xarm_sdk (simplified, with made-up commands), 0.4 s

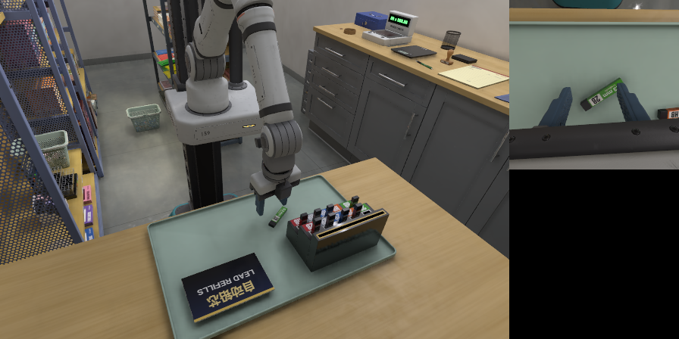R 553 33 908, -16 4 -99, -14 99 6, 59. Base. Camera 1066 -228 1460, -73 30 -61, 36 93 2
arm.set_servo_cartesian([553.3, 33.3, 907.9, 176.5, -8.6, -171.2])
arm.set_gripper_position(459)
base.move(0.0, 0.0, 0.0)

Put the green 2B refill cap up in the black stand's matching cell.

arm.set_servo_cartesian([560.1, 32.3, 915.8, 176.4, -15.6, -199.2])
arm.set_gripper_position(212)
